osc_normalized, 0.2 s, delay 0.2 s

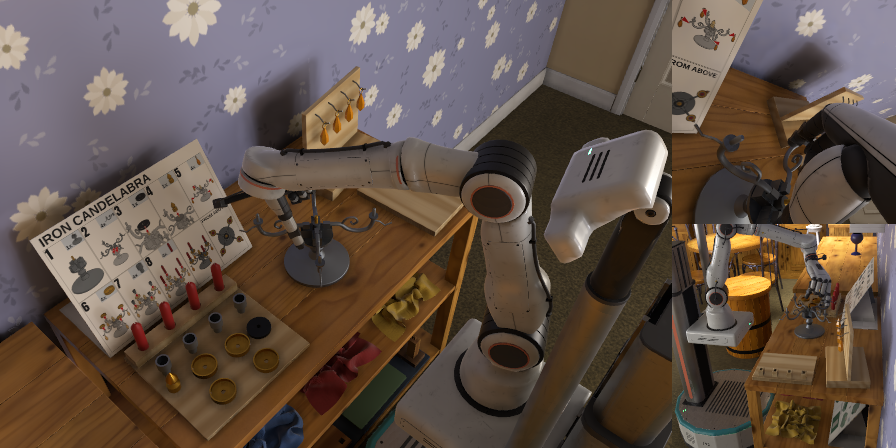R 589 32 168, -19 -23 -95, 72 -69 2, 98, tips 21 -14 176, 22 148 176, 9 62 105, -14 57 94, -30 55 85. Base. Camera -103 727 1154, 44 -53 -72, -76 -65 1

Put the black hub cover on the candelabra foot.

[-0.035, 0.093, 0.121, 0.100, 0.035, -0.263, -0.02, 0.001, 0.033, 0.003, -0.003, -0.041, 0.000, 0.000, 0.000, 0.000, 0.000, 0.000, 0.000, 0.000, 0.000, 0.000, 0.000, 0.000, 0.000]
